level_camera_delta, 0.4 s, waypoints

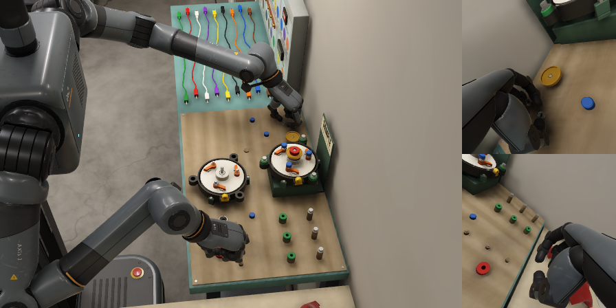R -4 1031 646, 0 100 0, 99 0 11, 4, tips 17 31 108, 25 61 109, 6 44 75, -13 40 67. L 172 1145 1175, 0 100 0, -88 0 48, 8, tips 17 -29 108, 25 -64 109, 6 -44 75, -13 -40 66. Base. Camera 1148, 1 74 67, 100 -1 0

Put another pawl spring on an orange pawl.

R500500500t500501500i500501500m500500500r500500500 L500500500500500500492t501494500i499508500m500500500r500500500 B500500500
